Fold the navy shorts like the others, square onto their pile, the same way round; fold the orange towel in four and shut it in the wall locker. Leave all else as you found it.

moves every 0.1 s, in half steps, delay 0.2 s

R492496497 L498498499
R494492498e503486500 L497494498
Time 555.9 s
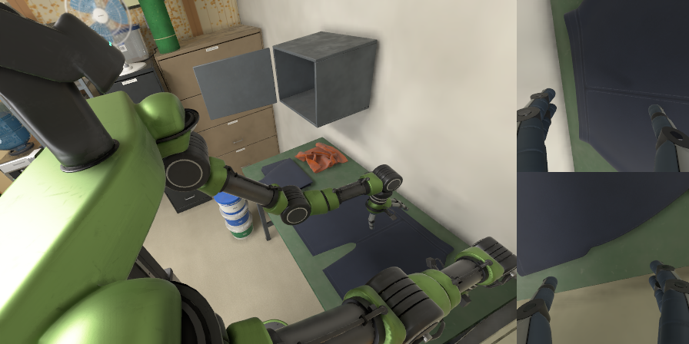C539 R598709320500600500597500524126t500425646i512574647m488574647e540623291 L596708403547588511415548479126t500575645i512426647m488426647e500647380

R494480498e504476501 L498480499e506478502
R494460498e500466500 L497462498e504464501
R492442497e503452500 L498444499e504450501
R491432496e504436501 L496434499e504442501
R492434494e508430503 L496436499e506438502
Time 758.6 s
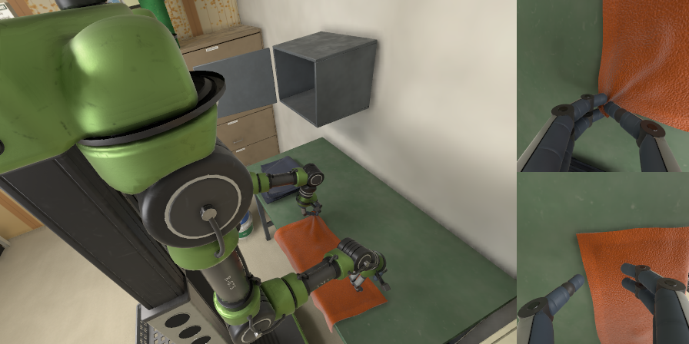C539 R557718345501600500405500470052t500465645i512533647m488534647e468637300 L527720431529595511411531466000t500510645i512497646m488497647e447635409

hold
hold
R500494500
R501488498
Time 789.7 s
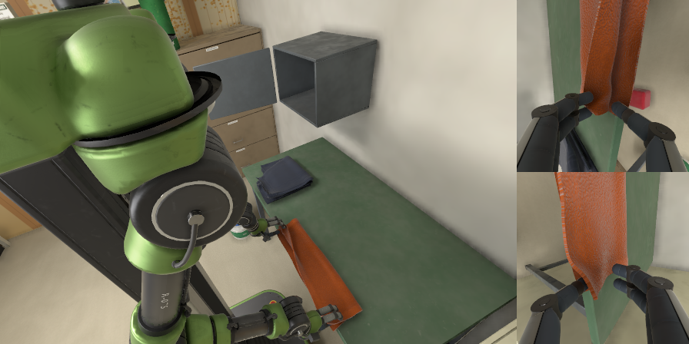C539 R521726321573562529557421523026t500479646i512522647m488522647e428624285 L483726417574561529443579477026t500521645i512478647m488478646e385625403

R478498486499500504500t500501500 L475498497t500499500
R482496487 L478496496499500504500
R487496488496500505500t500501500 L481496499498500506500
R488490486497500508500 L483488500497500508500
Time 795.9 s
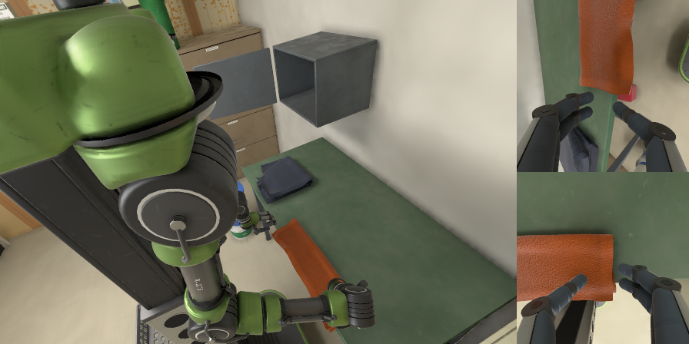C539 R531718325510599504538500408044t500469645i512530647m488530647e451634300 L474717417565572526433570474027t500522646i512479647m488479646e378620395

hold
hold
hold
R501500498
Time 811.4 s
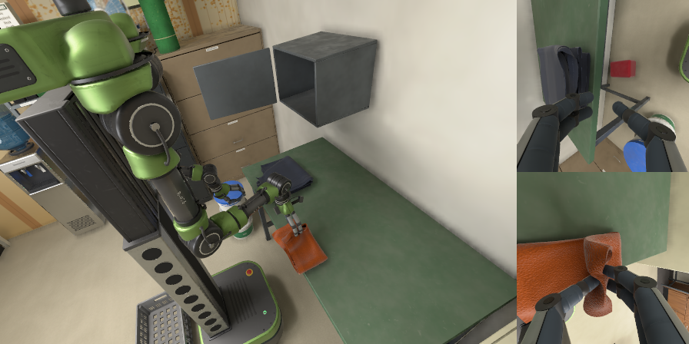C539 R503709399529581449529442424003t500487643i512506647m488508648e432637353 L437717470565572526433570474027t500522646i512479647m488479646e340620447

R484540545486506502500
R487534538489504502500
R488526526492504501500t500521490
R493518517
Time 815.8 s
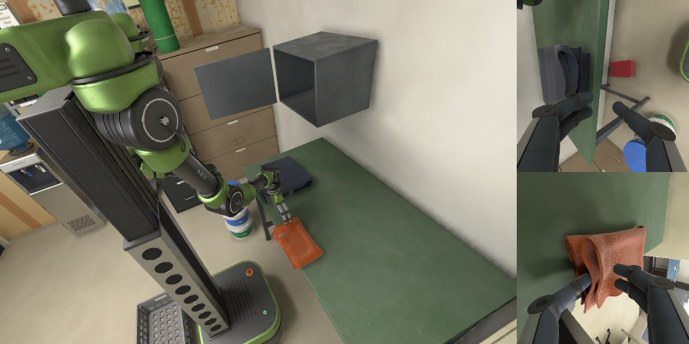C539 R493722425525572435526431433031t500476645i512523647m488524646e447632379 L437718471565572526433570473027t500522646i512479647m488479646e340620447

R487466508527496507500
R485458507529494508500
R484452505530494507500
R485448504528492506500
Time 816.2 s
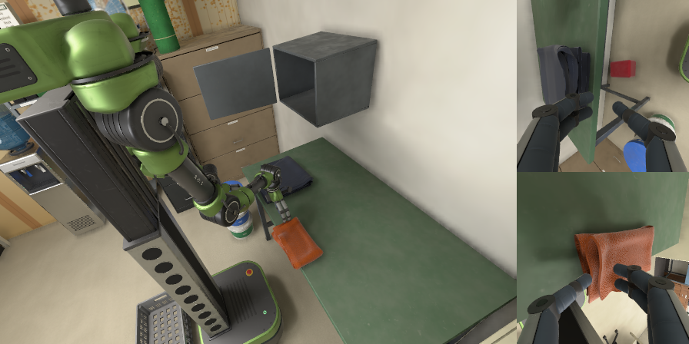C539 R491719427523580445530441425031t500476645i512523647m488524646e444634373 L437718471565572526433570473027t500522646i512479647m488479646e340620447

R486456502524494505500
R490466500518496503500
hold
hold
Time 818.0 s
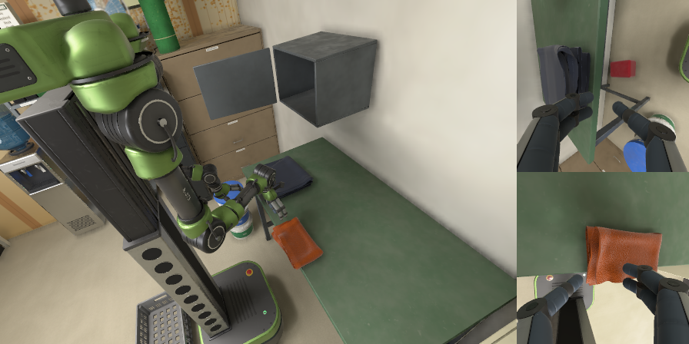C539 R486708424530592473551461423056t500463645i512536646m488535646e432637352 L437717470565572526433570473027t500522646i512479647m488479646e340620447

R484502471504464491500
R485504469504464491500
R485504469503464490500
R488506469501464488500
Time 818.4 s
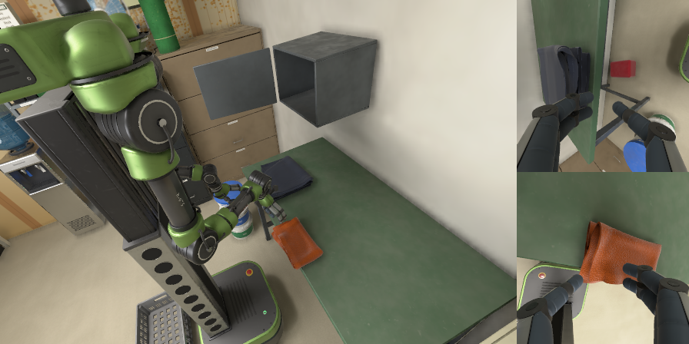C539 R483709420537591482563461432056t500463645i512536646m488535646e429636346 L437717470565572526433570474027t500522646i512479647m488479646e340620447

R488506469502464487500
R490506470501464486500
R490506470501464486500
R490506470499464484500
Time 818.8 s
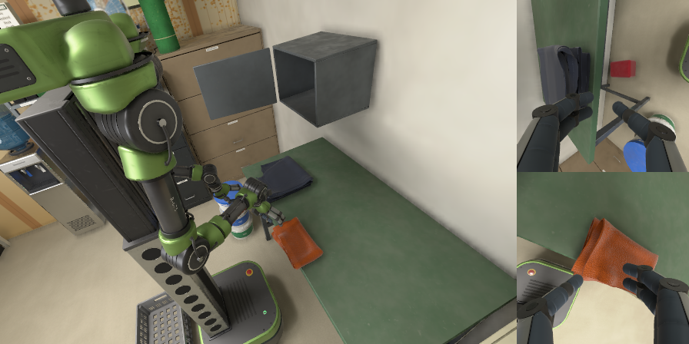C539 R481710415547588494574457448056t500463645i512536646m488535646e423634337 L437717470565572526433570474027t500522646i512479647m488479646e340620447

R491510469499466482500
R492512467498466479500
R490518466497464478500
R490522466497464478500
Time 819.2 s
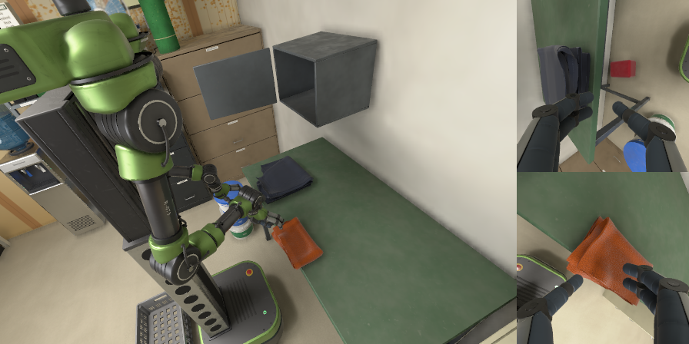C539 R480711410556583504578449465056t500463645i512536646m488535646e419632330 L437717470565572526433570474027t500522646i512479647m488479646e340620447

R490526466495464476500
R493528465494466474500
R495530466493468472500
R495532469493470472500
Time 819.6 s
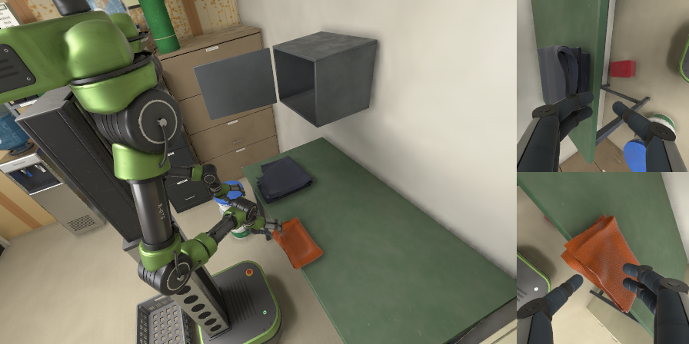C539 R479714405563576514577440480056t500463645i512536646m488536646e416630325 L437717470565572526433570474027t500522646i512479647m488479646e340620447

R497532473492474474500
R499530477491476476500
R501530481491480476500
R502528484491482479500
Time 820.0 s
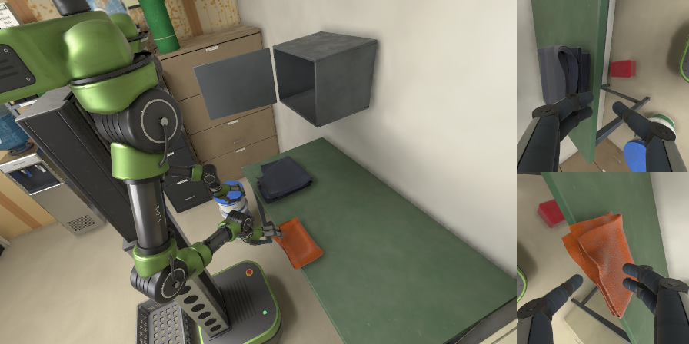C539 R478719400571566523569427496056t500463645i512536646m488536646e416628319 L436717470565572526433570474027t500522646i512479647m488479646e340620447

R504528488490484480500
R507528490491486481500
R510526493490488483500
R511526495492490484500
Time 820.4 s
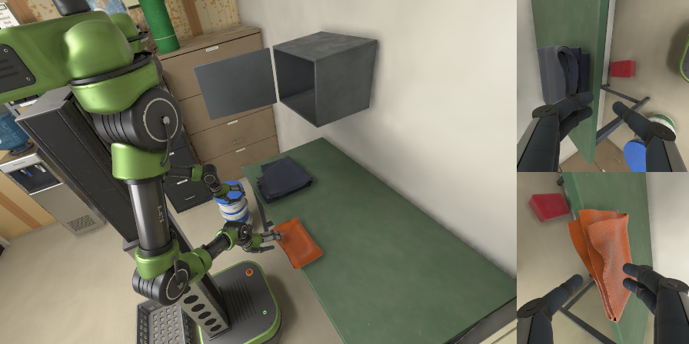C539 R479724397577558528558419508056t500463645i512536646m488536646e418628318 L437717470565572526433570474027t500522646i512479647m488479646e340620447

R511522498494492488500
R510518500494492491500
R507512500
R504508501
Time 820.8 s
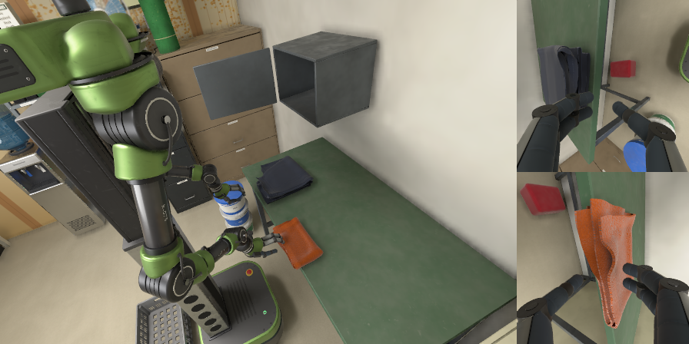C539 R480728396580551531549414515056t500463645i512536646m488536646e421629320 L437717470565572526433570474027t500522646i512479647m488479646e340620447

R503504500498500499500
hold
hold
hold
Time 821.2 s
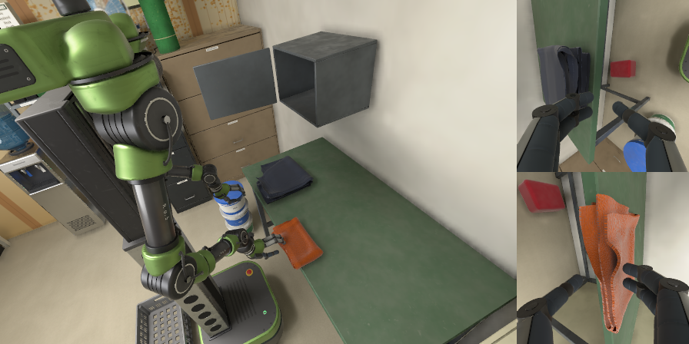C539 R481730396581550531547413518056t500463645i512536646m488536646e421630322 L437717470565572526433570474027t500522646i512479647m488479646e340620447

R503500502
R510500503
R518498503
R522498504
R523498502
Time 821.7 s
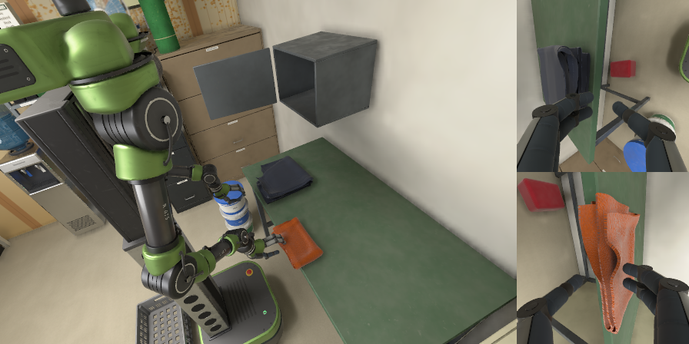C539 R482730396581550531547413518056t500463645i512536646m488536646e420630322 L437717470565572526433570474027t500522646i512479647m488479646e340620447

R525498503
R525500503
R526498504
R525498503
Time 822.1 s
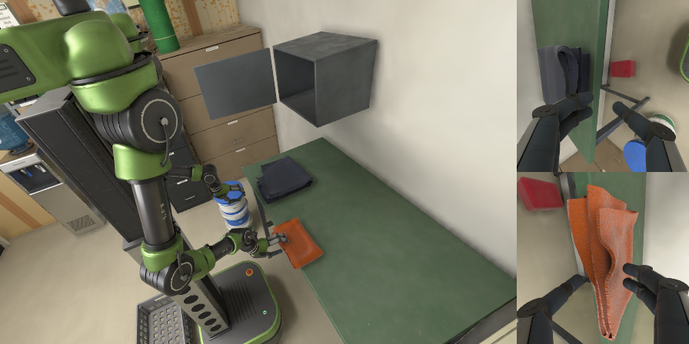C539 R486730397581550531547414518056t500463645i512536646m488536646e418630325 L437717470565572526433570474027t500522646i512479647m488479646e340620447

R524498505
R520500503
R518500503
hold
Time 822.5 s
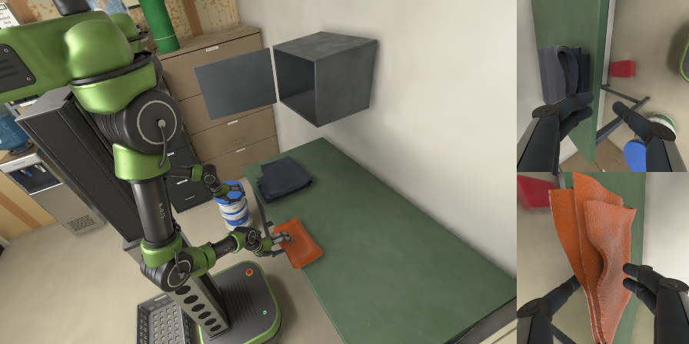C539 R491729398581550531547414518056t500463645i512536646m488536646e416631329 L437717470565572526433570474027t500522646i512479647m488479646e340620447

hold
hold
hold
Rt500505500i500495500m500495500
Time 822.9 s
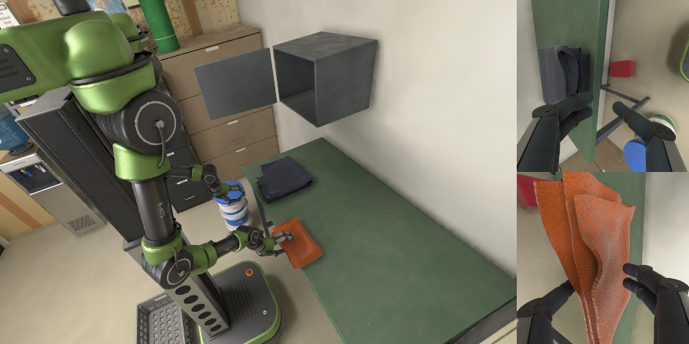C539 R492729398581550531547414518056t500463645i512536646m488536646e416632330 L437717470565572526433570474027t500522646i512479647m488479646e340620447

R498498499
Rt500505500
R496498499t500499500i500496500m500495500
Ri500496500
Ri500496500m500495500
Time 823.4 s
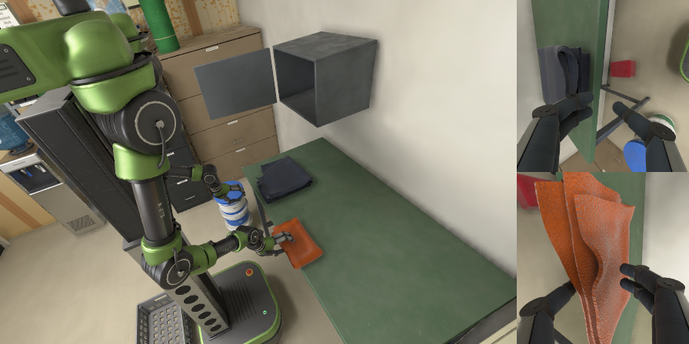C539 R492729398581550531547414518047t500467645i512531646m488530646e416632330 L437717470565572526433570474027t500522646i512479647m488479646e340620447

R497500498i500496500m500496500
Ri500496500m500496500
R497498498i500496500m500496500
R496498499i500496500m500496500
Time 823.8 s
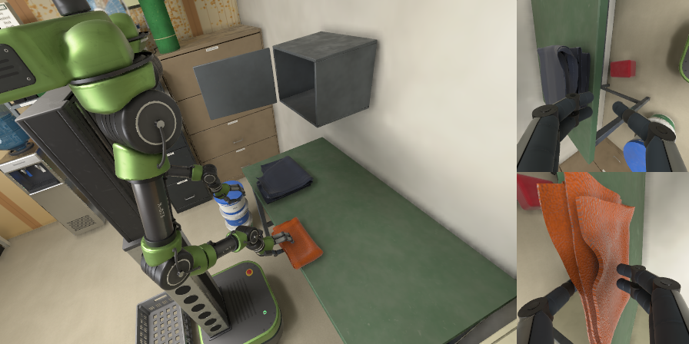C539 R492729398581550531547414518044t500465645i512527646m488526646e416631329 L437717470565572526433570474027t500522646i512479647m488479646e340620447

Ri500496500m500496500
R497500498i500496500m500496500
R497500498i500496500m500496500
Ri500496500m500496500
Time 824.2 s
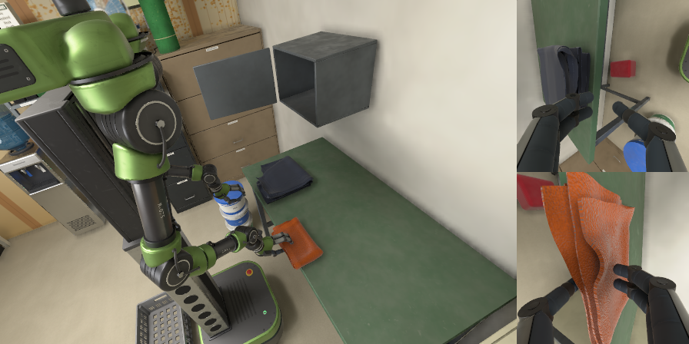C539 R491729398581550531547414518040t500465645i512522646m488521646e416631329 L437717470565572526433570474027t500522646i512479647m488479646e340620447

Ri500496500m500496500
Ri500496500m500496500
Ri500496500m500496500
Ri500496500m500496500
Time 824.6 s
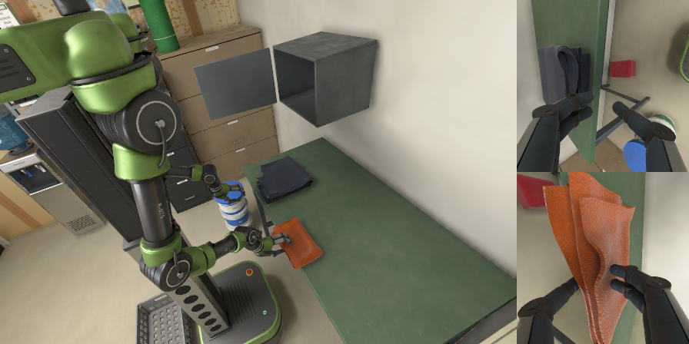C539 R490729397581550531547414518035t500465645i512517646m488516646e416631328 L437717470565572526433570474027t500522646i512479647m488479646e340620447

Ri500496500m500496500
Ri500496500m500496500
Ri500496500m500495500
Ri500496500m500495500
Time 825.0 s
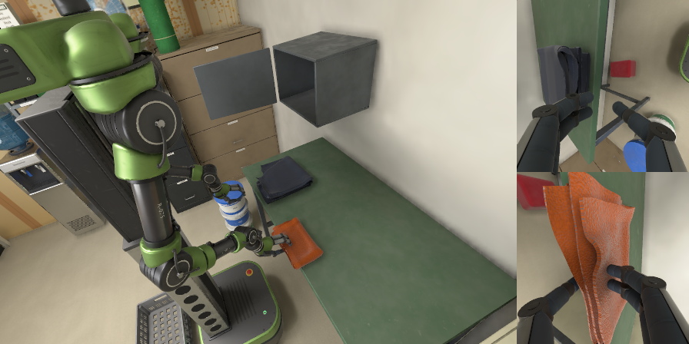C539 R490729397581550531547414518031t500465645i512513646m488512646e416631328 L437717470565572526433570474027t500522646i512479647m488479646e340620447

Ri500496500m500495500
Ri500495500m500495500
Ri500495500m500494500
Ri500495500m500494499
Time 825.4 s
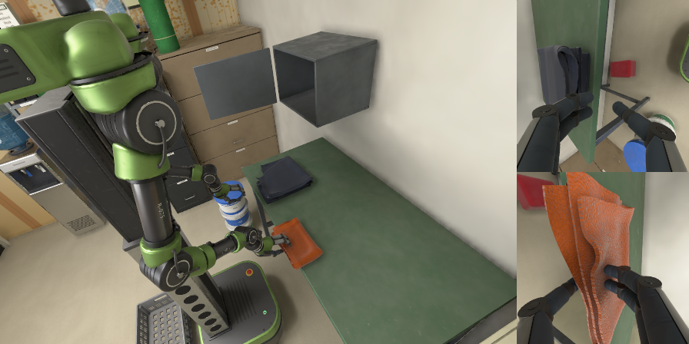C539 R491729397581550531547413518027t500465645i512510647m488508647e416631328 L437717470565572526433570474027t500522646i512479647m488479646e340620447

Ri500494500m500493499
Ri500494499
Rt500515501
Rt500514502
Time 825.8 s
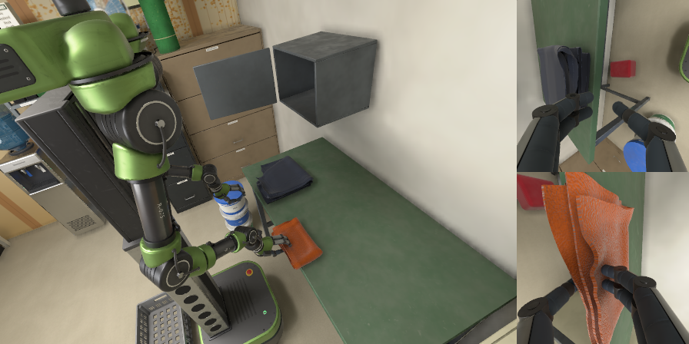C539 R491729397581550531547413518023t500465645i512506648m488505648e416631328 L437717470565572526433570474027t500522646i512479647m488479646e340620447

Rt500515501i500496499
Rt500517498
Rt500519496
Rt500518496
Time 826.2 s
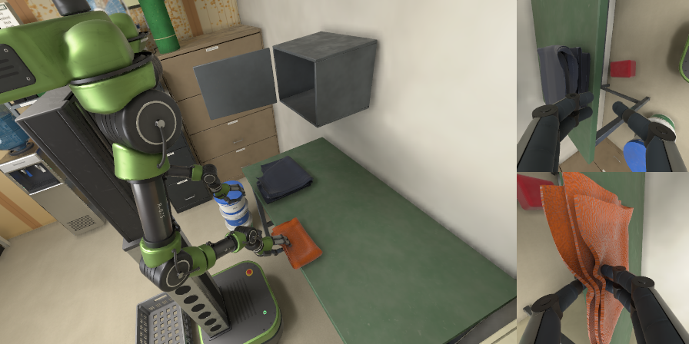C539 R490729397581550531547413518012t500477648i512506648m488505649e416631328 L436717470565572526433570474027t500522646i512479647m488479646e340620447

hold
hold
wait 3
R503496502501500498500
R503494502
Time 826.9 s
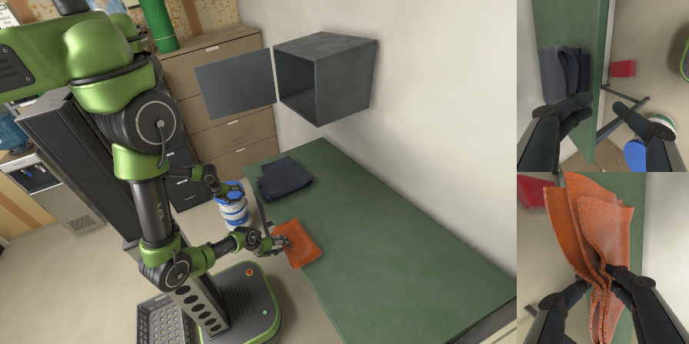C539 R490729397580551531547414518009t500482648i512509650m488508650e416631328 L436717470565572526433570474027t500522646i512479647m488479646e340620447

R502488501501500496500
R500482503502500494500
R500476503503500492500
R502470501503500492500
R500466500504500491500
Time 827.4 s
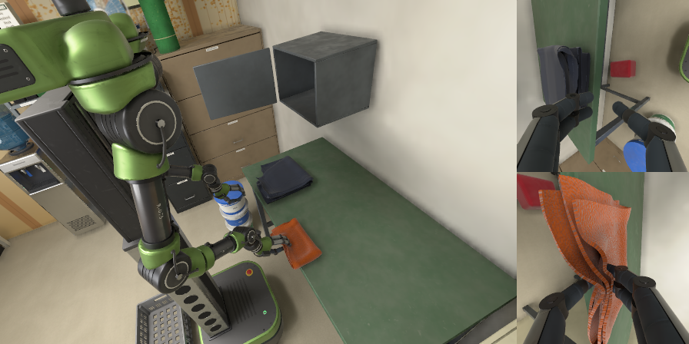C539 R490727397581549531546413518008t500484648i512509650m488508650e415631327 L436717470565572526433570474027t500522646i512479647m488479646e340620447

R502460501504500491500
R504454501505500489500t500511496
R508450503505500486500
R510444503505500484500
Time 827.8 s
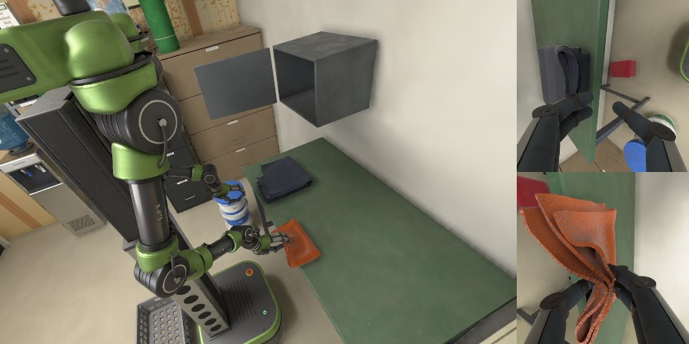C539 R490722397584544532541410516007t500485647i512510650m488509650e415629323 L437717470565572526433570474027t500522646i512479647m488479646e340620447

R512440507506500482500
R515434506507500480500
R518430506508500479500
R521426508509500477500
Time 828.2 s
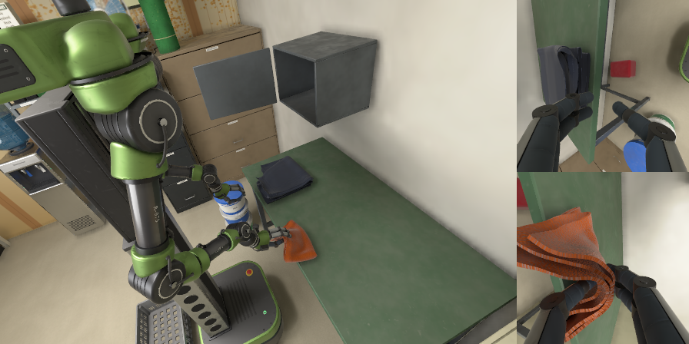C539 R492711398587535534533406513007t500486647i512510650m488509650e414627318 L437717470565572526433570474027t500522646i512479647m488479646e340620447

R521426508509500477500
R519436509509500481500
R515452506505500486500
R510472503503500492500
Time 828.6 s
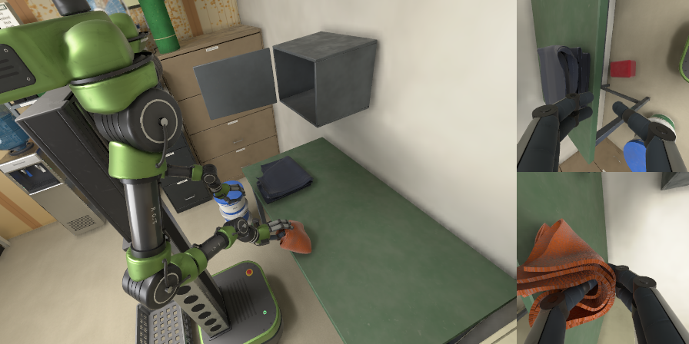C539 R495699399591522535521403508007t500486647i512511650m488509650e413626315 L437717470565572526433570474027t500522646i512479647m488479646e340620447

hold
hold
hold
hold
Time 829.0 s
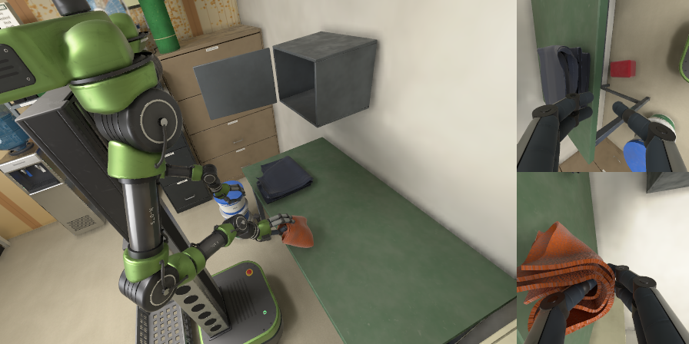C539 R497694400592518536516402507007t500486647i512511650m488509650e412625315 L437717470565572526433570474027t500522646i512479647m488479646e340620447

hold
hold
hold
R502500501
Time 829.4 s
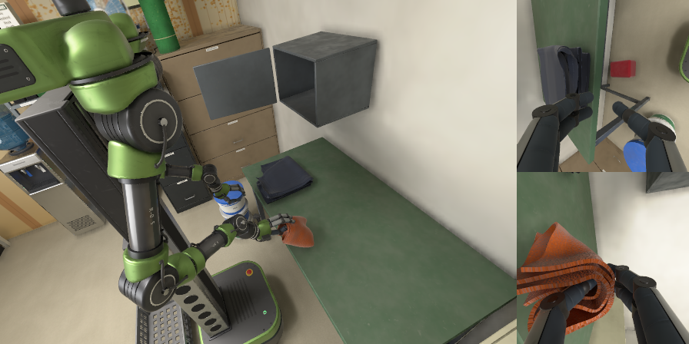C539 R497694400592518536516402506007t500486647i512511650m488509650e412625315 L437717470565572526433570474027t500522646i512479647m488479646e340620447

hold
hold
hold
R500500500
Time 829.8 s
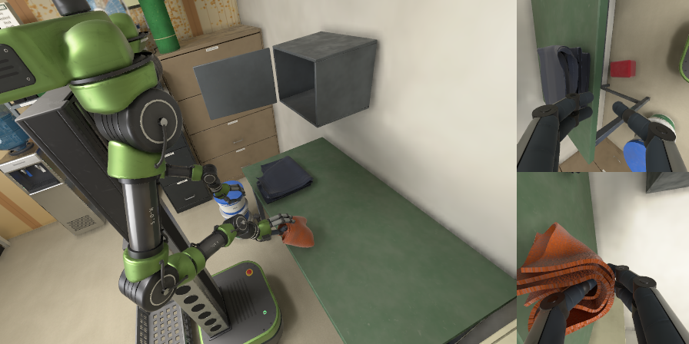C539 R497694400592518536516402506007t500486647i512511650m488509650e412625315 L437717470565572526433570474027t500522646i512479647m488479646e340620447

hold
hold
hold
hold
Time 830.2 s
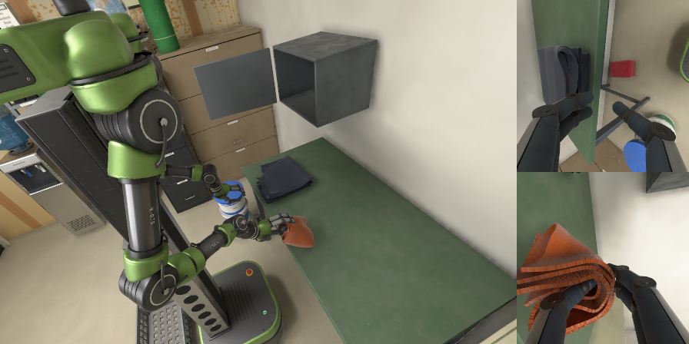C539 R497694400592518536516402506007t500486647i512511650m488509650e412625315 L437717470565572526433570474027t500522646i512479647m488479646e340620447

hold
hold
hold
hold
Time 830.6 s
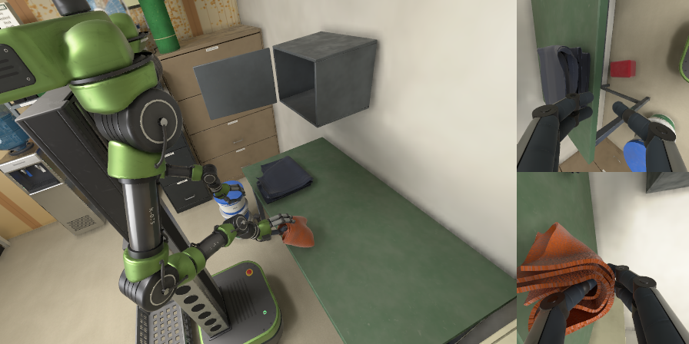C539 R497694400592518536516402506007t500486647i512511650m488509650e412625315 L437717470565572526433570474027t500522646i512479647m488479646e340620447

hold
hold
hold
hold
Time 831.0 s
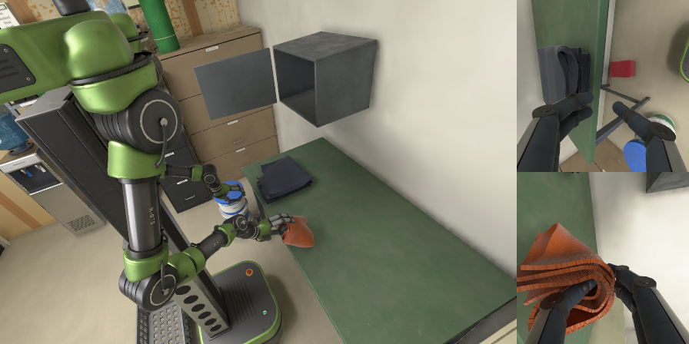C539 R497694400592518536516402506007t500486647i512511650m488509650e412625315 L437717470565572526433570474027t500522646i512479647m488479646e340620447

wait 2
R502500501499500502500
R504500501498500506500
R508498503496500509500
R510498503493500512500
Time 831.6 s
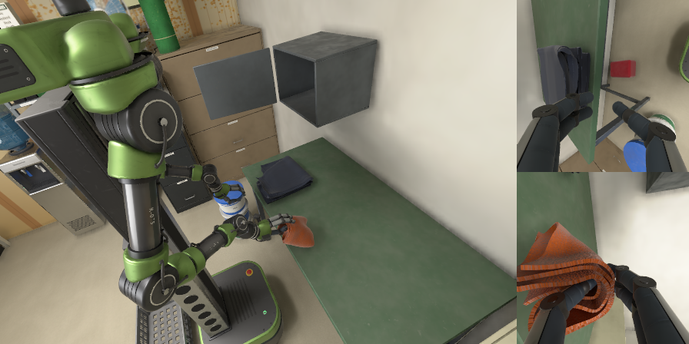C539 R497694400592518536517402507007t500486647i512511650m488509650e412625315 L437717470565572526433570474027t500522646i512479647m488479646e340620447

R512498507493500517500
R515498506490500520500
R517498507488500523500
R520496507483498527500
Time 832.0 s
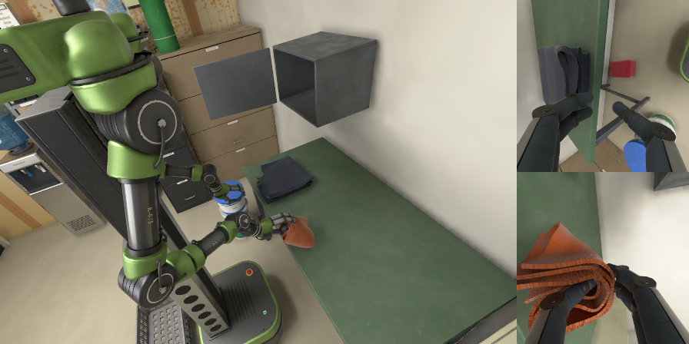C539 R498694400590525535523403510007t500486647i512511650m488509650e410626318 L437717470565572526433570474027t500522646i512479647m488479646e340620447

R523496509480496530500
R525498511478494533500
R526496512475494534500
R526498512474492533500
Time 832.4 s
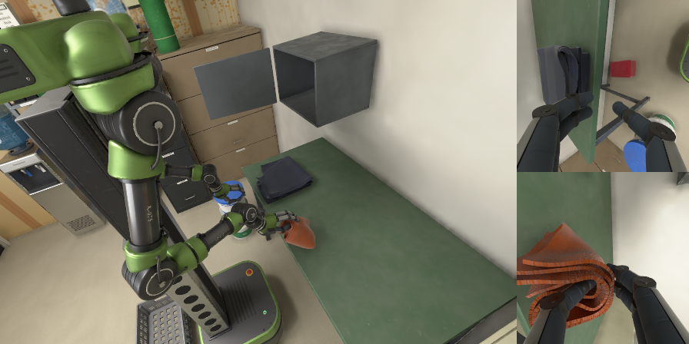C539 R501694401585541533537409518007t500486647i512510650m488509650e408628324 L436717470565572526433570474027t500522646i512479647m488479646e340620447

R526496512472490532500
R526498509472488532500
R523496509470486530500
R521496508470482528500
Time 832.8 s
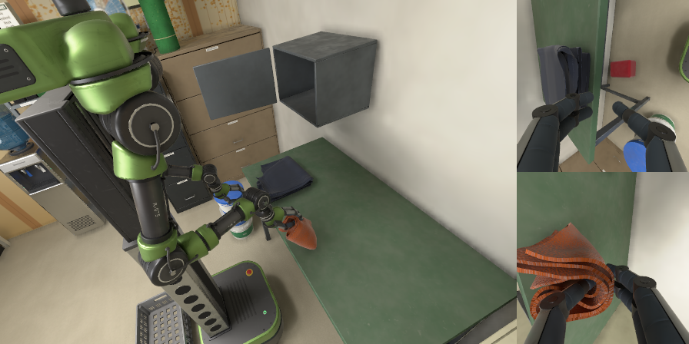C539 R506694403572563528554423535007t500485647i512510650m488508650e415633337 L437717470565572526433570474027t500522646i512479647m488479646e340620447

R521496508469480525500
R520496507471476523500
R518498506470474520500
R514496505471470516500
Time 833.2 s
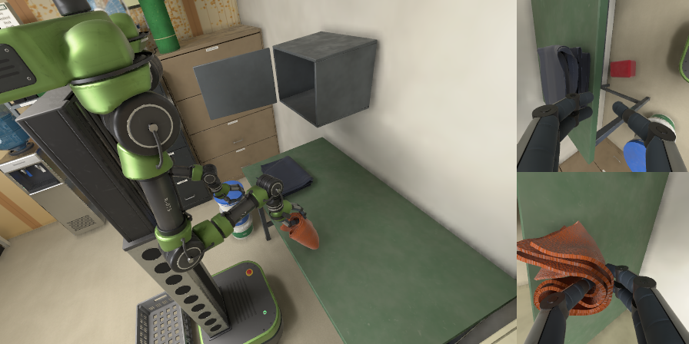C539 R509694405560577524560438551007t500485647i512510650m488508650e422635344 L437717470565572526433570474027t500522646i512479647m488479646e340620447

R511498505472468512500
R508498503474466508500
R508496503475464507500
R506496502476464505500
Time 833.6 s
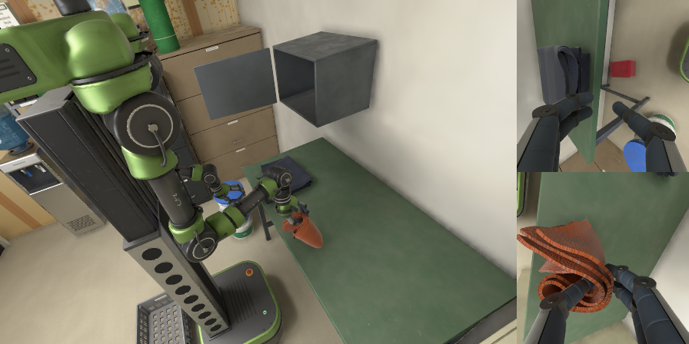C539 R512694406548586519555454570007t500485647i512510650m488508649e430636351 L437717470565572526433570474027t500522646i512479647m488479646e340620447

R506496505476462505500
R505498504478462506500
R505496504479462505500
R505496504480460503500
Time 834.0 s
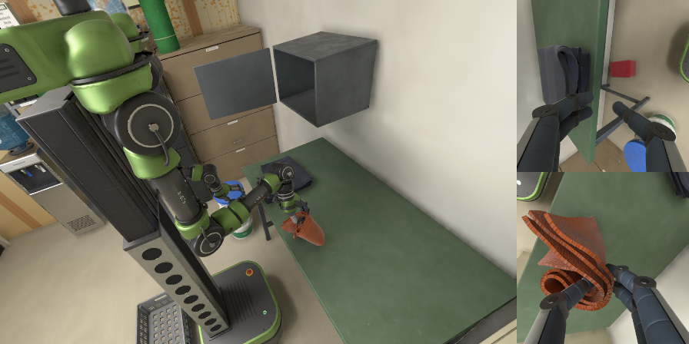C539 R513694406541590516540467585007t500485647i512510650m488508649e433637354 L437717470565572526433570474027t500522646i512479647m488479646e340620447

R505496504480460503500
R505496504480460503500
R503496502482460501500
R503496502483460503500
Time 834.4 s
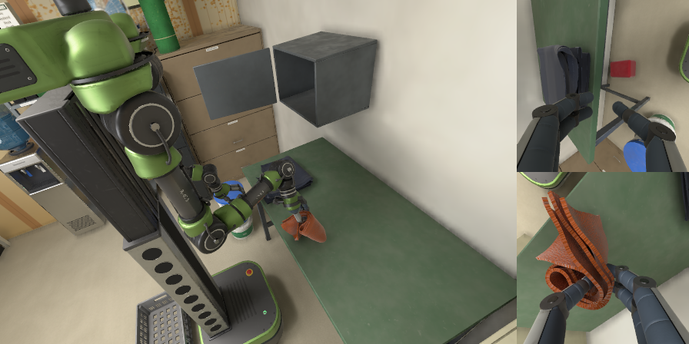C539 R514693407534593513517480597007t500485647i512510650m488508649e436637356 L437717470565572526433570474027t500522646i512479647m488479646e340620447

R503496502484460501500
R503496502484460501500
R505496504484458501500
R503496502484458501500
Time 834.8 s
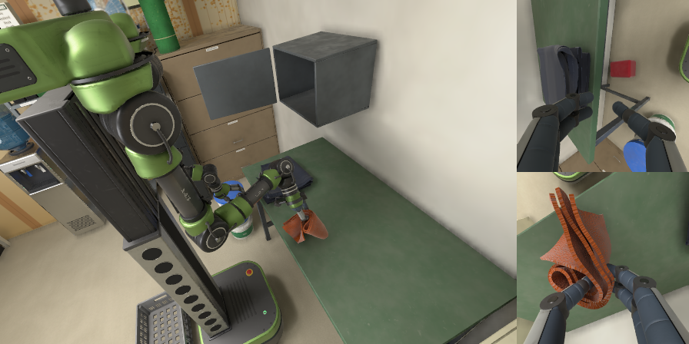C539 R514693407531594512497489599007t500485647i512510650m488507649e436637357 L437717470565572526433570474027t500522646i512479647m488479646e340620447

R505494504486458499500
R502492504486458499500
R504492505487458501500
R505490504487458501500
